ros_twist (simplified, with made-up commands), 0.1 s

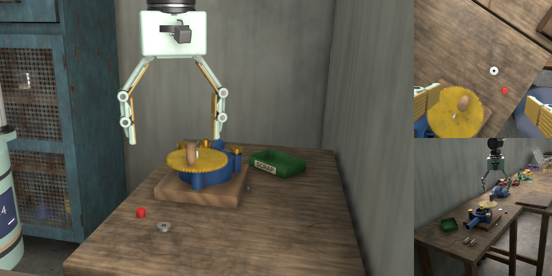R 648 -47 185, 0 0 -100, -91 -42 0, 155. Base. Camera 877 -734 407, -22 93 -30, 97 23 1

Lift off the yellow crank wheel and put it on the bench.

twist: {linear: {x: 0.047, y: 0.194, z: -0.030}, angular: {x: 0.00, y: 0.00, z: 0.00}}
gripper: {position: 0.155}
cmd_vel: {linear: {x: 0.000, y: 0.000}, angular: {z: 0.00}}
